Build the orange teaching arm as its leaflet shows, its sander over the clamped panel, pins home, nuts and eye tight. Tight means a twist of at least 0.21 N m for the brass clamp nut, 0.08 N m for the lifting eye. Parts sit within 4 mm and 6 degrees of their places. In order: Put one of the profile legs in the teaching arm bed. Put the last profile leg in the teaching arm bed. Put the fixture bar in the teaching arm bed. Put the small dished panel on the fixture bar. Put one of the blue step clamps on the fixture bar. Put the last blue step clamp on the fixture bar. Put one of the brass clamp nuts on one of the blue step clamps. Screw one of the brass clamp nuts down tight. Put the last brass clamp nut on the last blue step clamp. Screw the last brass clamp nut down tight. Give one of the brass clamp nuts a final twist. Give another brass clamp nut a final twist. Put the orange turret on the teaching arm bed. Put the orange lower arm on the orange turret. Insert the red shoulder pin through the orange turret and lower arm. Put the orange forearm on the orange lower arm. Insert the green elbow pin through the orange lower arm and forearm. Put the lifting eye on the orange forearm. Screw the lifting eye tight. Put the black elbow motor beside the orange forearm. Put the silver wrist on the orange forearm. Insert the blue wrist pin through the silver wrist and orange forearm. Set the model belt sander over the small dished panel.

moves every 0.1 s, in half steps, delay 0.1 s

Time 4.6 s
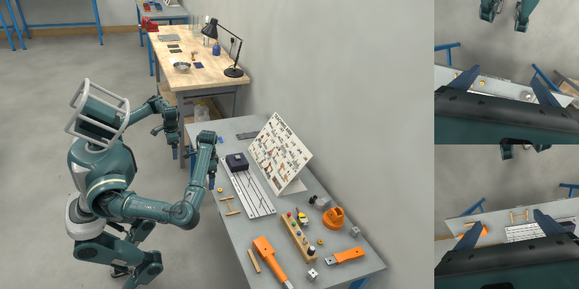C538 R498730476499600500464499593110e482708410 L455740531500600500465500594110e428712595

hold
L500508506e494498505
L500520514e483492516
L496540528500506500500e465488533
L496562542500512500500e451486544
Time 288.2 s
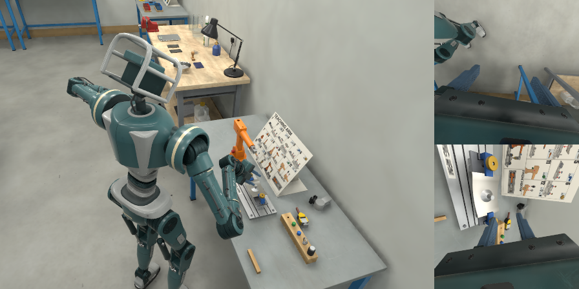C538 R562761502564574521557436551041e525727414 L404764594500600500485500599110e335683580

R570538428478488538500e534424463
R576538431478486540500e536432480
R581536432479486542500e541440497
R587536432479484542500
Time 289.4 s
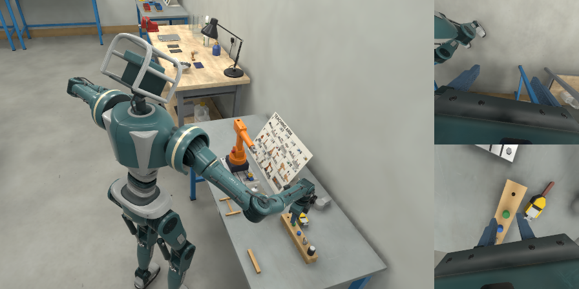C538 R603784467500600500562500579041e545710423 L404764594500600500485500599110e335683580

hold
hold
hold
hold
R499516499499500501500
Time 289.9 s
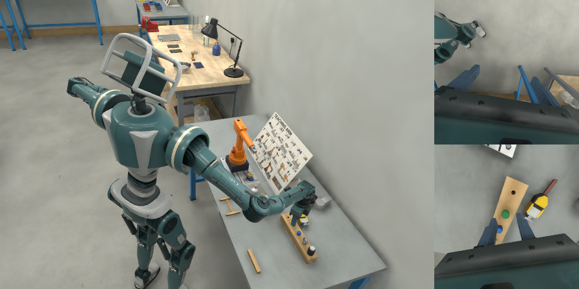C538 R604786467500600500562500578041e545712424 L404764594500600500485500599110e335683580

R496530498
R496534498500498503500
R499526499
R500514500500500500500
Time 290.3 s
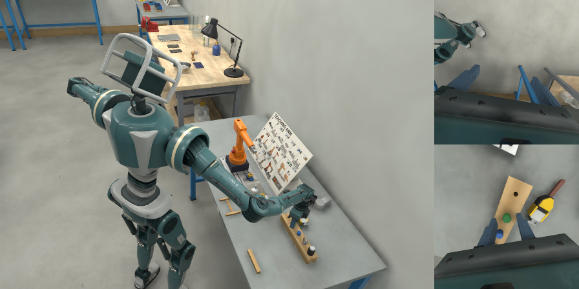C538 R603791466499600500561501579041e544714426 L404764594500600500485500599110e335683580

R499506501
hold
R500500500
hold
R500500500500500500460
hold
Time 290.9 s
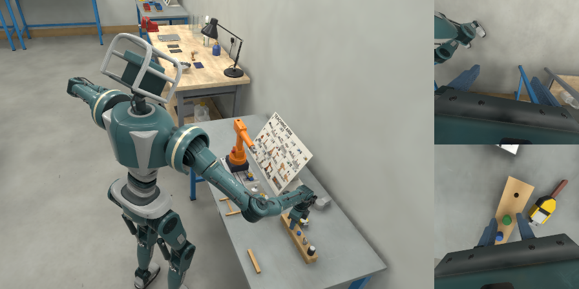C538 R603793466499600500562501579041e544715427 L404764594500600500485500599110e335683580

hold
hold
hold
hold
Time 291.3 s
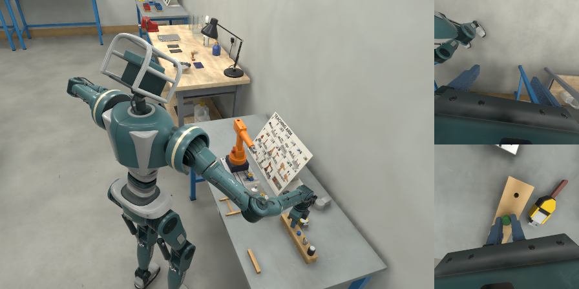C538 R603793466499600500562501579018e544715427 L404764594500600500485500599110e335683580

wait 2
R500486500
R500472500
R500462500
R499460499
